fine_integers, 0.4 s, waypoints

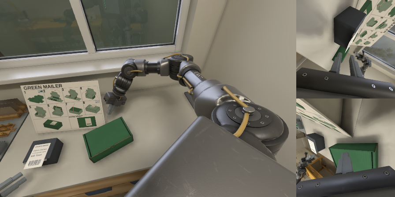R 579 -199 914, 11 56 -82, -16 -81 -57, 0. L 574 250 859, 24 -93 -26, 29 -19 94, 23. Base. Camera 109 -57 1468, 51 -49 -71, -69 -72 0
57938,-19948,91433,-25224,2429,-799,0,57418,24962,85876,17811,4412,152,2300,0,0,0

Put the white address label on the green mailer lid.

57851,-19962,91422,-25217,2406,-798,0,58016,24126,84955,17808,4425,175,2300,6,0,-5
